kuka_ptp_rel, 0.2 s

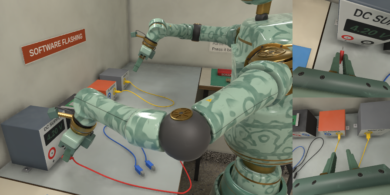R joints 94 47 -77 109 -142 96 21, 578 -189 169, 47 11 -88, 22 -98 -1, 30. L joints 84 58 -82 91 -137 72 19, 622 359 55, 47 1 -89, 1 -100 -1, 11. Torso joints 268. Base. Camera 244 851 511, 24 -88 -42, -97 -26 0

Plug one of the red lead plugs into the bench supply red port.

L: PTP_REL {A1 0.08, A2 -0.31, A3 0.00, A4 -0.41, A5 0.01, A6 0.08, A7 -0.09}
L: GRIP(0.0)
